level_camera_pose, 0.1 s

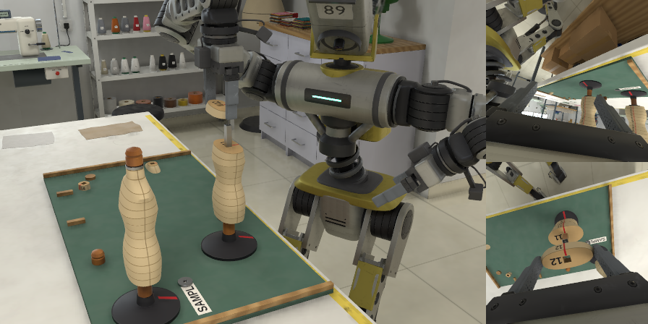R -43 291 1004, 0 100 0, 42 0 -91, 92. L 292 455 977, -62 67 41, -56 -1 -83, 105. Base. Camera 613, 0 38 93, 100 0 0
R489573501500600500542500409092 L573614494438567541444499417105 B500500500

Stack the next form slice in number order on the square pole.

R492575502500600500542500409082
